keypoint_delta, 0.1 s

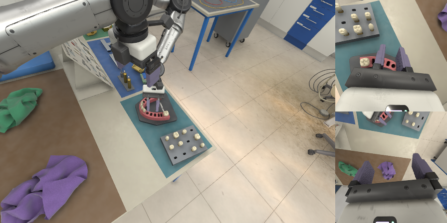R -43 276 318, 9 99 7, 80 -3 -60, 94. L 7 559 398, 2 60 -80, -100 -1 -4, 28. Base. Camera 676, 11 82 57, 99 -13 0

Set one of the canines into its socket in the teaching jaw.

R500500500 L518500446539501497536501516 B500500500
